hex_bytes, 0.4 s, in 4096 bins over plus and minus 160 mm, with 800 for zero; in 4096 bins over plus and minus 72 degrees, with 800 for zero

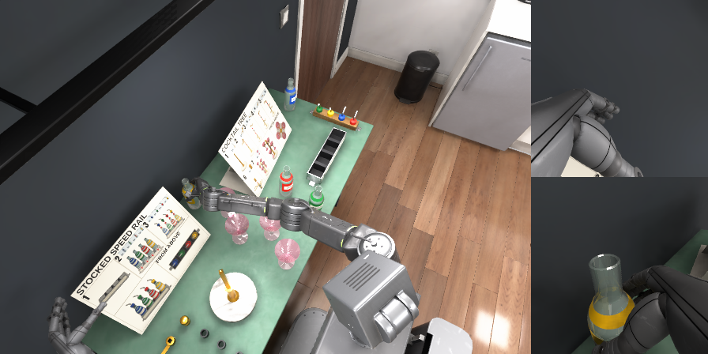R -334 1095 647, -69 72 7, 10 0 100, 67, tips 13 0 104, 18 79 105, 3 80 105, -10 80 102, -24 81 89. L -424 718 141, 9 11 99, 100 0 -9, 81, tips 13 10 103, 18 -89 104, 3 -90 105, -11 -90 102, -24 -88 86. Base. Camera 1205, -2 84 54, 100 3 0

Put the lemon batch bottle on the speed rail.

80380280C8008008005CE80085C8007FF7B17FF8017B18008017B080080279281F8028047FF800800800000800800800800800800800800800800800800800800800800800800
